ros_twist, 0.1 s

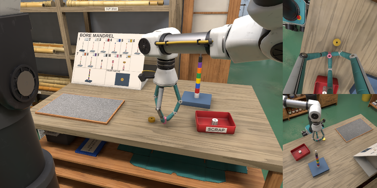R 448 -242 789, 0 0 -100, 94 -35 0, 11, tips 0 -13 198, 9 6 198, -9 6 198. Camera -212 -249 1210, 89 12 -43, 13 -99 -2

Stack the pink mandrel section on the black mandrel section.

twist: {linear: {x: 0.104, y: -0.071, z: 0.224}, angular: {x: 0.00, y: 0.00, z: 0.00}}
gripper: {position: 0.000}
thumb: {thumb_x: 0.000, thumb_y: 0.000, thumb_z: 0.000}
index: {index_x: 0.000, index_y: 0.000, index_z: 0.000}
middle: {middle_x: 0.000, middle_y: 0.000, middle_z: 0.000}
